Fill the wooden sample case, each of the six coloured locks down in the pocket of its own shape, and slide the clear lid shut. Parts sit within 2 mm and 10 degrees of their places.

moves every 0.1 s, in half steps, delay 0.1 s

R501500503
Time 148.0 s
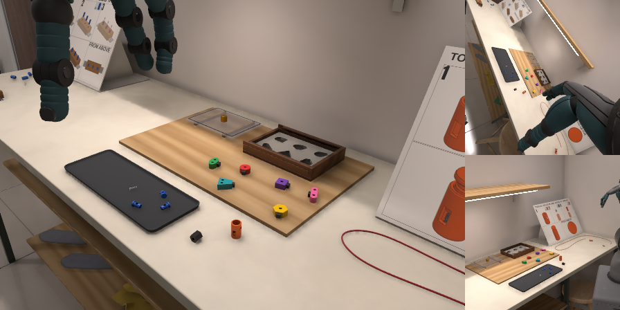C528 R482520309500600500533500595081t513490603i518589604m503590605e398478287

Rm500499500
Ri498500500m500484499
Ri496500500m500463488
Ri496500500m501453468
Ri497500500m502464463
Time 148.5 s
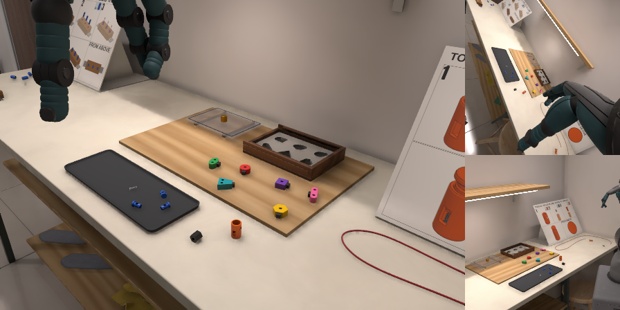C528 R482520310500600500533500595074t513490603i515589604m503563600e398478287

Rm501483472
hold
Rm500498494
Rm500500496
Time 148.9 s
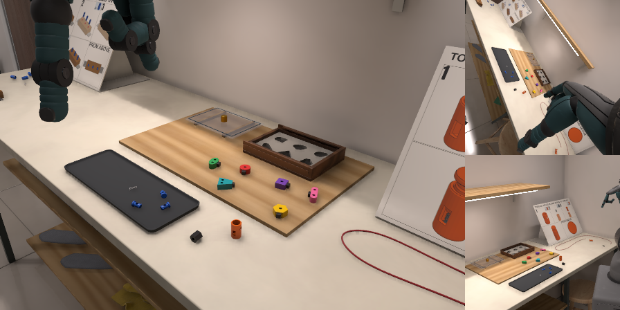C528 R482520310500600500533500595061t513490603i513589604m505537566e398478287

B503501496
B513505486
B526510472
B538515459
